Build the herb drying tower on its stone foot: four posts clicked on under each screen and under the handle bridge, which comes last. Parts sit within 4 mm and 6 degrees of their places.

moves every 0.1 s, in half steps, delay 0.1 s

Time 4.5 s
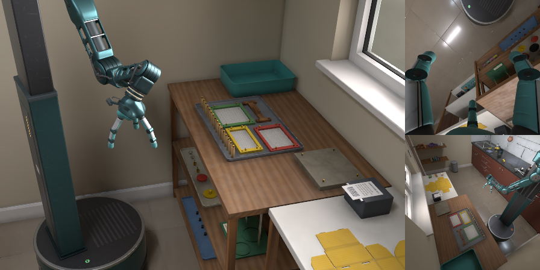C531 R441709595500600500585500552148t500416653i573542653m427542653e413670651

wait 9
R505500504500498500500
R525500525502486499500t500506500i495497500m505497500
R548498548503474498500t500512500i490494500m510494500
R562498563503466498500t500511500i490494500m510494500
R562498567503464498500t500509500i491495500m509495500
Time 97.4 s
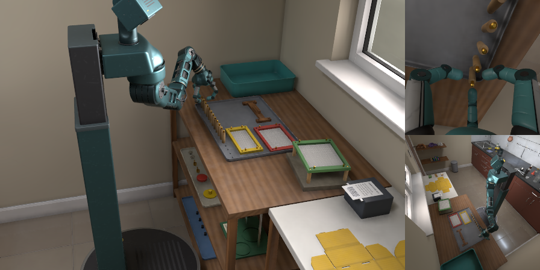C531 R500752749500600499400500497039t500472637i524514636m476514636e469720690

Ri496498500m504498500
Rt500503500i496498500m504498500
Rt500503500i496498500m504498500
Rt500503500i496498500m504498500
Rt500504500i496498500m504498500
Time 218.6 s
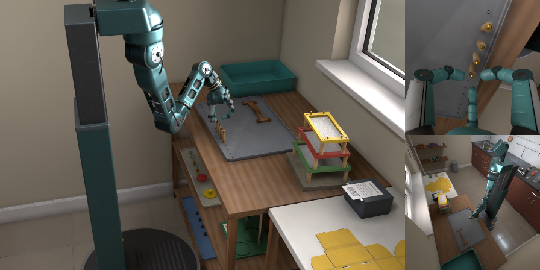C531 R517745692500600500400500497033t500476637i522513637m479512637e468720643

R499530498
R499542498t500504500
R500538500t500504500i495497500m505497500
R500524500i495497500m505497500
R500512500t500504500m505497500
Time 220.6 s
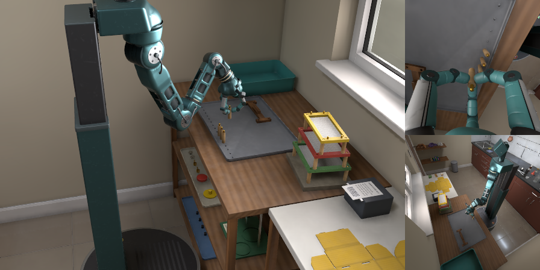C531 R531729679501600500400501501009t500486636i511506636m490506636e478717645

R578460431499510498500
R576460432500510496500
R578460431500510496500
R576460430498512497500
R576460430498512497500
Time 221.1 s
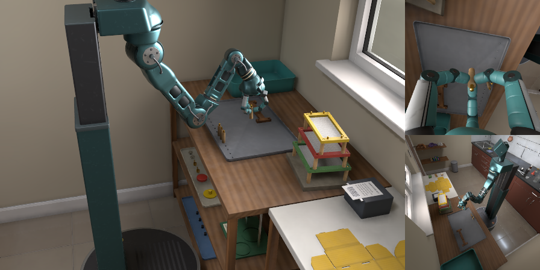C531 R551719660503600500400503509009t500486636i511506636m490506636e493711641

R578462431500512496500
R578462431500512496500
R578460431500512496500
R578458431500510496500
R578460431498510497500
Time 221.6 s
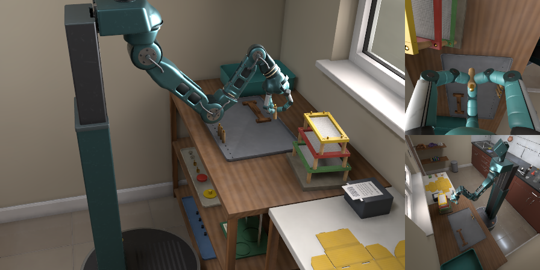C531 R571708642505600499402505520009t500486636i511506636m490506636e509701635

R578462431498512497500
R576464430500512496500
R578466429500510496500
R580472428500510496500
R581476429498510497500
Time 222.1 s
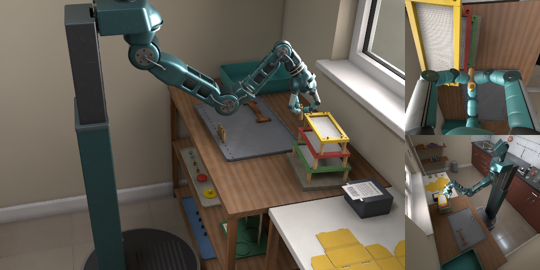C531 R592698623507600497405508529009t500486636i511506636m490506636e523687625

R581480429498510497500
R581484429500508496500
R576490432500508496500
R566494443
R549504458499504498500
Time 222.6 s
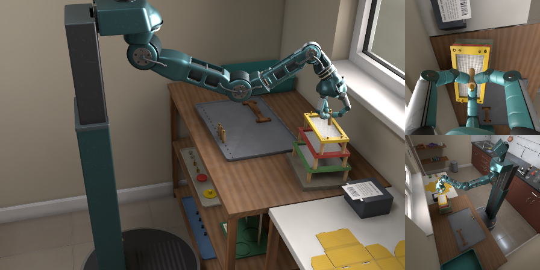C531 R613694603508600496408509537009t500486636i511506636m490506636e533667615

R533516473
R519518486
hold
R503502501501500497500
hold
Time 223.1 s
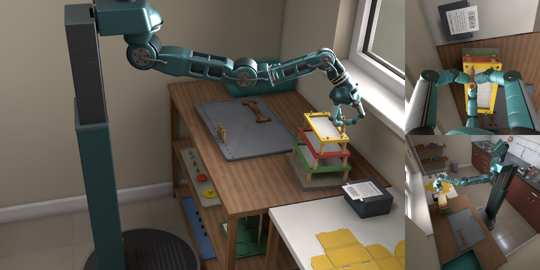C531 R621696596508600496408510539009t500486636i511506636m490506636e536656612

hold
R499510503t500503499i495496496m506496495
R498522504i495496496m505496496
R499524503i495496496m505496496
R500518500t500503499i495496497m505496496
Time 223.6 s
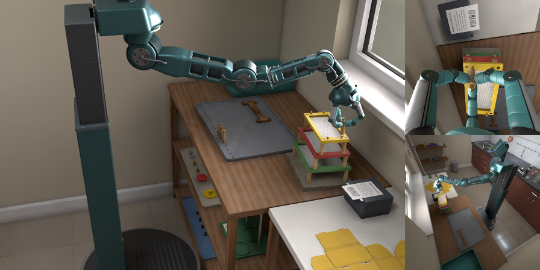C531 R621698597509599496408510539009t500485636i511506636m490506636e535658612

R502510499i496496497m505496496
R502506499i496497497m505496496
R503504498i496496496m505496496
R503508498i496496496m504496496
R503506498i496496496m504496496
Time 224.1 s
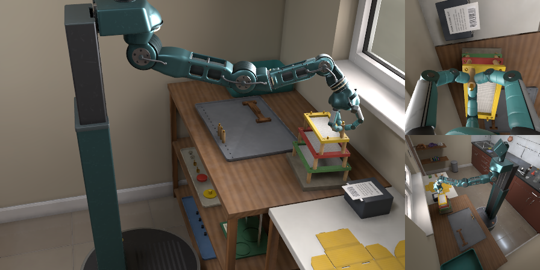C531 R621701597509599496408510539009t500485636i511506636m490506636e535659612

hold
hold
Ri496496497m504496497
Rt500504497i494495496m507495495
R503502501t500511492i486491488m514491487
R503504501t500517486i478487479m522486478
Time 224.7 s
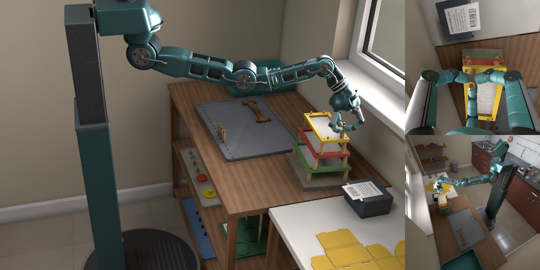C531 R621702596509599496408510539009t500485636i511506636m490506636e535658612

R503506501t500518485i477486476m524486475
R503508498t500517486i477486476m524485475
R505514497i476486476m524485475
R505520497m524485475
R505528497m524485476
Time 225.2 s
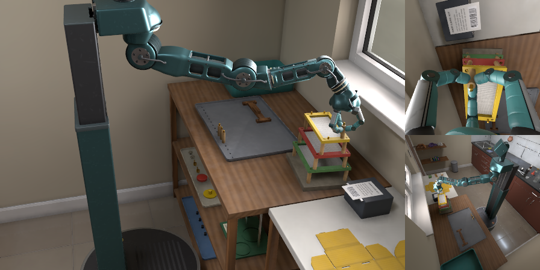C531 R622702596510599496408510539009t500487635i511506635m490506635e536657612

R508534498
R510534496
R510532496
hold
R508530498
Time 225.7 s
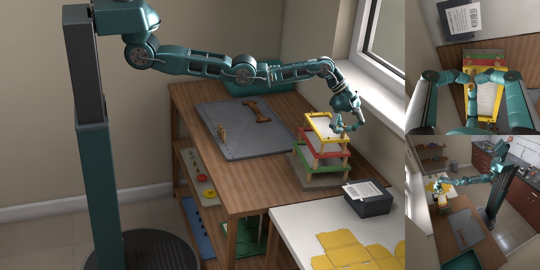C531 R622703596510599496409511539009t500486635i511506635m490506635e536654611

R503518498
R502508499
R502506499
hold
R502506499
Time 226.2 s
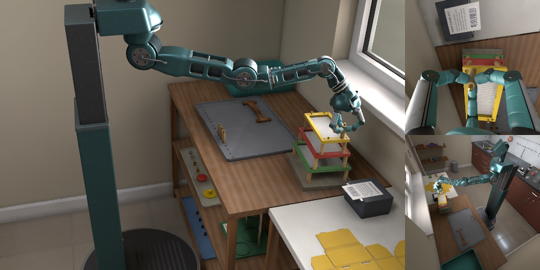C531 R622702596509600496408510539009t500486635i511506635m490506635e536656611

hold
Ri477487479m523487478
R502502499t500513490i481489484m519489483
R500498500t500510493i485491489m515491488
R500496500t500507495i488493492m512493491
R502494499t500506496i490494493m510494493
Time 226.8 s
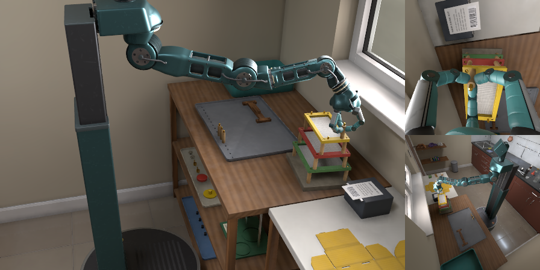C531 R622702596509600496408510539009t500486636i511506635m490506636e536657611

R502496499499500498500t500505496i491495494m509495494
Ri493496494m508495494
Rt500504497i493496495m507496495
Ri494496495m506496495
Rt500503498i495497497m505497497
R500502500t500501499i498499499m502499499
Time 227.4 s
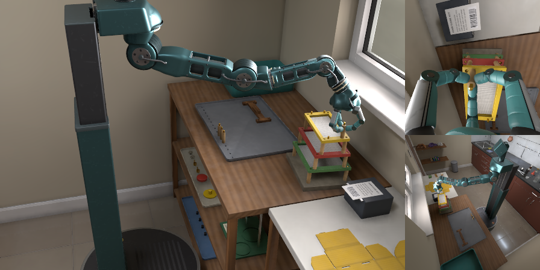C531 R622702596509599496408510539009t500485636i511506636m490506636e535657612

R500504500t500499500i501500500m499500500
R498504501t500499500i501501500
R498498501t500498500i502501500m498501500
R498476501t500498500i502501500m498501500
R497454502t500494500i505503500m494504500
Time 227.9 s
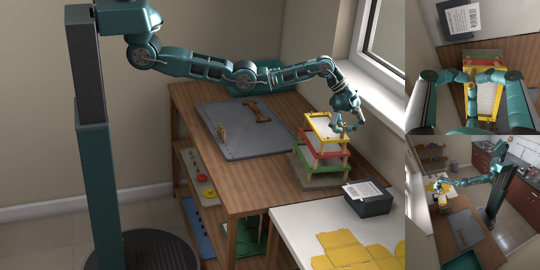C531 R622702596509599496409510539013t500484637i512507636m489507636e535658612

R487450510i506504500m493504500
R474462523500498500500
R452478541501496502500
R435494554499494503500
R424516563499492503500
